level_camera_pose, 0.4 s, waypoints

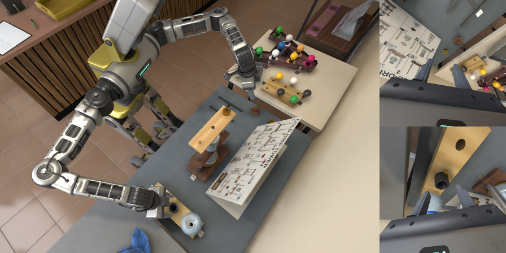R -102 902 132, 42 91 -1, 3 0 100, 63. L 271 743 595, 38 92 -9, 23 0 97, 50. Base. Camera 1729, -2 87 49, 100 2 0
R474726283542591499503500600063 L568686399538592491523500597050 B500500500

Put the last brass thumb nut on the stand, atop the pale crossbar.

L591716401558580483529500596050
